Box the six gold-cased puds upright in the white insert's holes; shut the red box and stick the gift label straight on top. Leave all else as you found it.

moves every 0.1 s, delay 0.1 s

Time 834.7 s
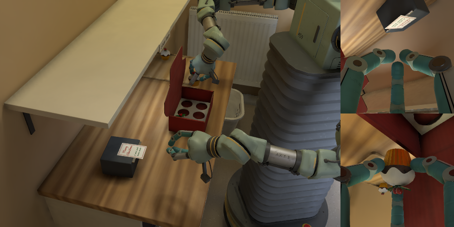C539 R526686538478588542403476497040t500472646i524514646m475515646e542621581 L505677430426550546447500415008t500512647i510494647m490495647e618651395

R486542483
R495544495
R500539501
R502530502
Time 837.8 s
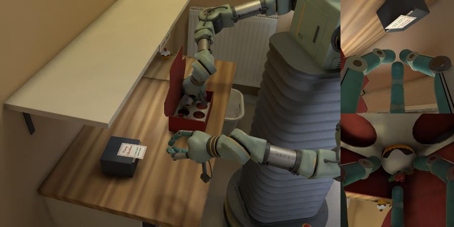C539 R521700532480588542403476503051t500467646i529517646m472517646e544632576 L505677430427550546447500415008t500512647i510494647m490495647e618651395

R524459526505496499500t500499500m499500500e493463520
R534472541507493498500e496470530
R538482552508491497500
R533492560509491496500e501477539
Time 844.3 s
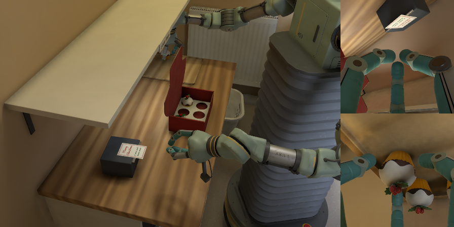C539 R496707637487596526406496467064t500460646i535520646m465520646e574658628 L505677431426550546447500415008t500512647i510494647m490495647e618651395

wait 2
Rt500504500i496498500m504498500
hold
Rt500504500
Rt500504500i496498500m503498500
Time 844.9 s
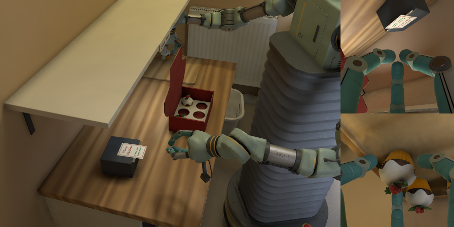C539 R496707637487596526406496467058t500463646i532518646m468519646e574658628 L505677431427550546447500415008t500512647i510494647m490495647e618651395

Rt500504500i496498500m503498500
Rt500504500i496498500m503498500
Rt500504500i496498500m503498500
Rt500504500i496498500m503498500
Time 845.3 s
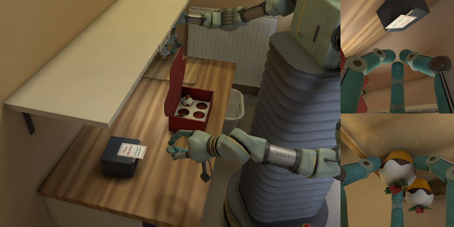C539 R496707637487596526406496467049t500468646i528516646m471517646e574658628 L505677431426550546447500415008t500512647i510494647m490495647e618651395

Rt500501500i499500500m501500500
Rt500503499i495497499m505497499
Rt500505498i494496497m507496498
Rt500506498i493495497m508496498
R502498500502500501500i493496498m507496498
R503495499505500503500
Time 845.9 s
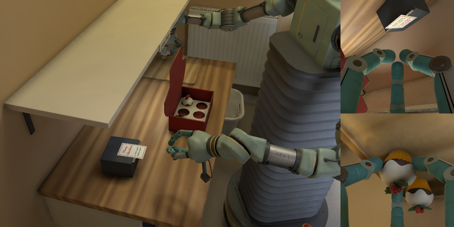C539 R496707637487596526406496467046t500469646i526515646m472516646e574658628 L505677431427550546447500415008t500512647i510494647m490495647e618651395

R509493497510499505500
R518490494513497507500
R534490490514493508500
R552490486512489507500
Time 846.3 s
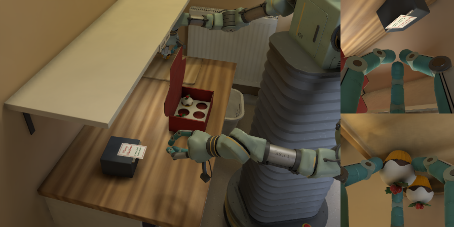C539 R498705636481591536406494465045t500470646i526515646m473516646e580661631 L505677431427550546447500415008t500512647i510494647m490495647e618651395

R564491479510485506500
R568491472508482505500
R562489461505480503500
R550487450503478500500
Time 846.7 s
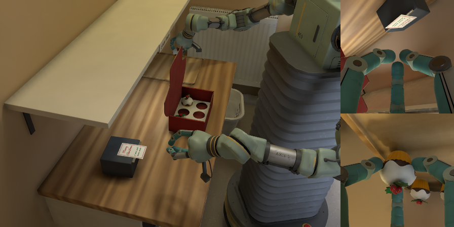C539 R517703629468585542414492449045t500470646i526515646m473516646e597663642 L505677431426550546447500415008t500512647i510494647m490495647e618651395

R536484440501477498500
R525483434499476497500
R518482430498476496500
R516481430498476496500
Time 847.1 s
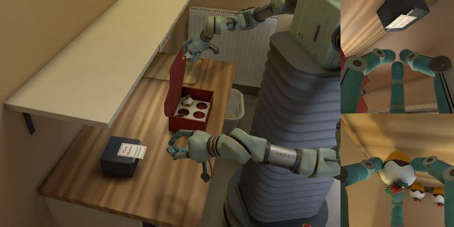C539 R529698610459585534430494429045t500470646i525515646m473516646e597665641 L505677431427550546447500415008t500512647i510494647m490495647e618651395

R515481429498477496500e463496480
R515481430498477496500e455483483
R515481430498477496500e448472484
R516481431498476495500e445467480
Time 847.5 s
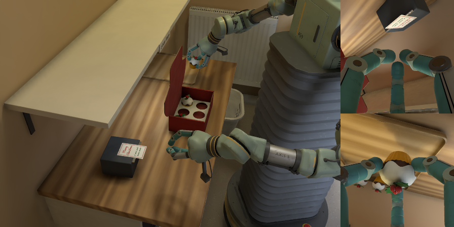C539 R533692586455587520451495413045t500470646i525515646m473516646e584661635 L505677431426550546447500415008t500512647i510494647m490495647e618651395

R513482431498476495500e445468473
R509483430498476495500t500505499i495496498m505495498e449476464
R501486430498476494500e453481457
R490489430499476494500
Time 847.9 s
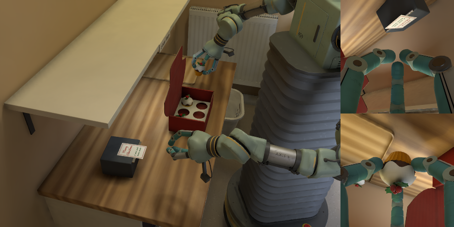C539 R537687563456590507475495403044t500470646i525515646m473515646e567652625 L505677431426550546447500415008t500512647i510494647m490495647e618651395

R479493432500476493500
R470496434500476493500
R465497436500476493500
R463498437500476493500e487515437
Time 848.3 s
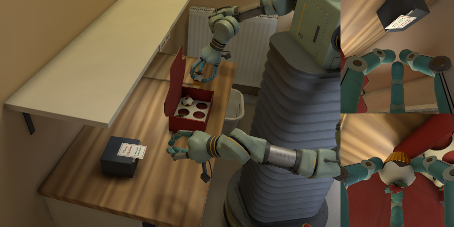C539 R530685541463593496501497400044t500470646i525514646m473515646e558653607 L505677430426550546447500415008t500512647i510494647m490495647e618651395

R465504441500478494500
R469515448501480495500
R478529462500485496500
R487541479
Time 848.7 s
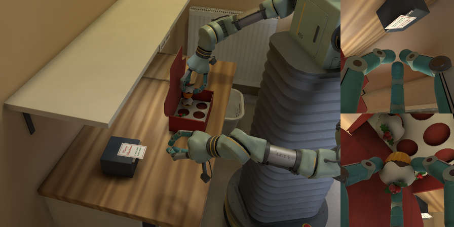C539 R519688521472595489526497403044t500470646i525514646m473515646e556658588 L505677430426550546447500415008t500512647i510494647m490495647e618651395

R495545493
R500541501
R501531503500500501500e516521496
R501522503
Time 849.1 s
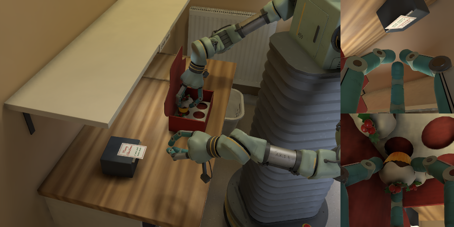C539 R517702517474596487531496405044t500470646i525514646m473515646e562667585 L505677430426550546447500415008t500512647i510494647m490495647e618651395

R501514501
R501507501
hold
hold
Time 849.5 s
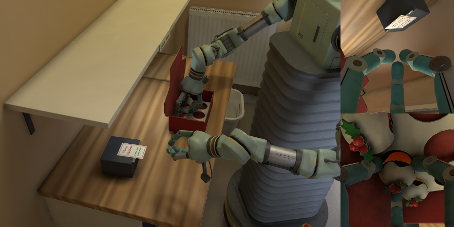C539 R517707517474596488531496405044t500470646i525514646m473515646e564669585 L505677430426550546447500415008t500512647i510494647m490495647e618651395

hold
Ri496496498m506497498
hold
R501498502
hold
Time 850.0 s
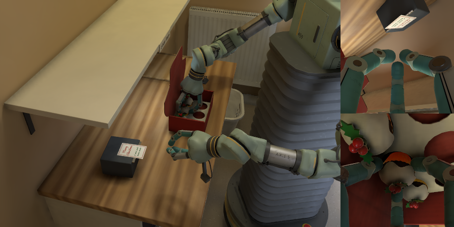C539 R517707517474596488531496405044t500470646i526514646m473515646e564669585 L505677430426550546447500415008t500512647i510494647m490495647e618651395

R501498503
hold
hold
hold
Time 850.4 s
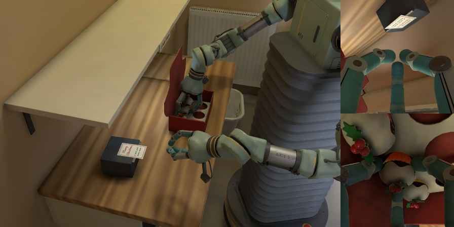C539 R517707518474596488531496405044t500470646i526514646m473515646e564669585 L505677430426550546447500415008t500512647i510494647m490495647e618651395

hold
Rt500503499i498498499m502498499
Rt500501500i499500500m500500501
Rt500498500i501501500m499501500
Ri502501500m498501500
Rt500498500
